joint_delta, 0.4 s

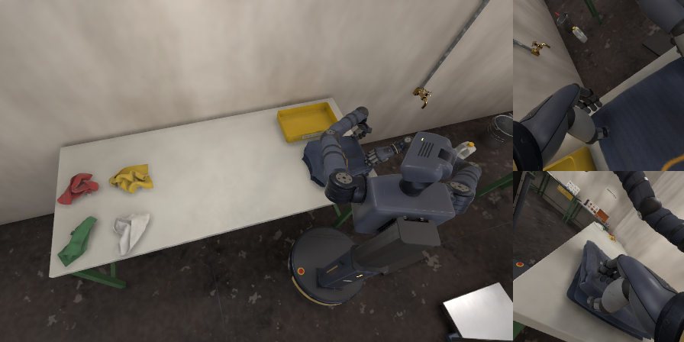R joints 59 45 -85 86 135 -62 -96, 432 -99 879, -14 38 -91, -32 85 41, 40, tips 15 19 124, 21 74 125, 4 74 126, -13 75 121, -28 76 110. L joints 71 2 -81 47 80 -65 -28, 620 -27 879, -10 27 -96, -34 90 29, 40, tips 15 -19 124, 20 -75 125, 4 -74 125, -13 -75 122, -28 -76 110. Torso joints 741. Base. Camera -426 562 2170, 50 0 -87, 8 -100 5

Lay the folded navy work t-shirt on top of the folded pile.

R547518491558465510578509t500495500i500505500m500505500r500505500l500505500 L521535502562521500523509t500505500i501496500m500495500r500495500l500495500 B500500500
